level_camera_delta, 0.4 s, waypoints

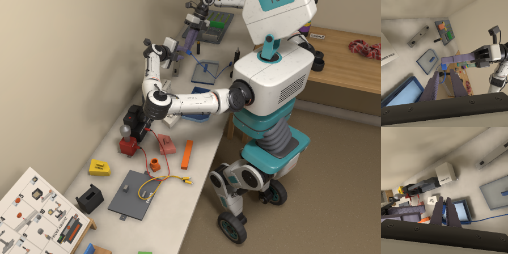R -19 883 1377, -38 87 -33, 65 50 58, 10. L -36 852 1301, 45 48 75, 38 -87 33, 33. Base. Camera 1928, 0 72 69, 100 0 0

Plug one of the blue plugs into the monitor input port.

R500500501499500500490 L500500500 B500500500
